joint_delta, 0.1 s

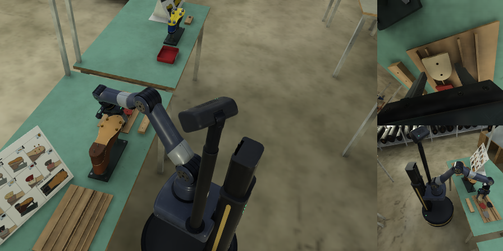R joints 9 50 58 -18 82 -107, 578 -146 33, -21 -27 -94, 95 18 -27, 69. Torso joints 369. Base. Camera -262 831 1318, 28 -64 -72, -88 -48 8

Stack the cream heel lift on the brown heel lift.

R500502498500503500499 B500500500
